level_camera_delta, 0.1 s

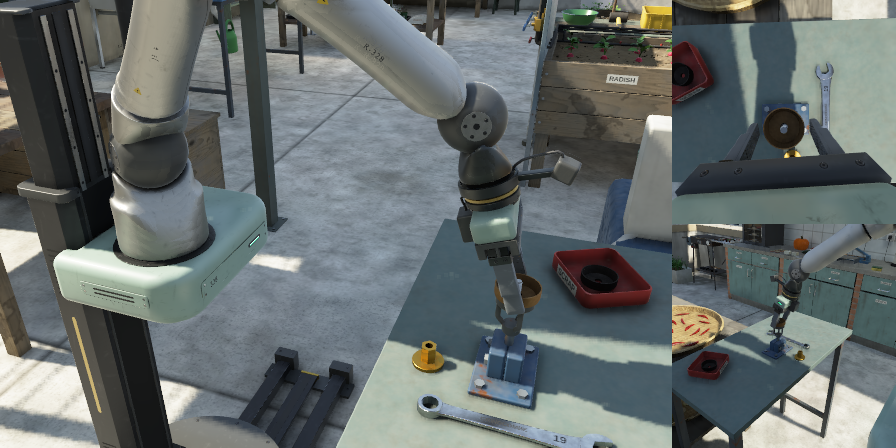R 217 434 625, 31 95 -10, -29 0 -96, 72. Camera 576, -1 48 88, 100 2 0

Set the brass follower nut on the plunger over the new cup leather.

R500484500500500500500
